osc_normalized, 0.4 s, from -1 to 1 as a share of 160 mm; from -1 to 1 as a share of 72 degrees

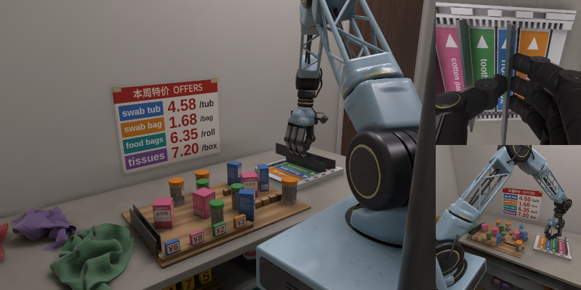R 608 -445 114, 1 8 -100, 7 99 8, 0, tips 0 -12 175, 30 10 178, 0 10 177, -30 9 178. Camera -156 552 499, 76 -58 -28, -61 -79 -4

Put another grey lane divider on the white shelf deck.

[0.007, -0.085, -0.195, 0.009, -0.020, 0.009, 1.00, 0.000, 0.000, 0.000, 0.000, 0.000, 0.000, 0.000, 0.000, 0.000, 0.000, 0.000, 0.000]
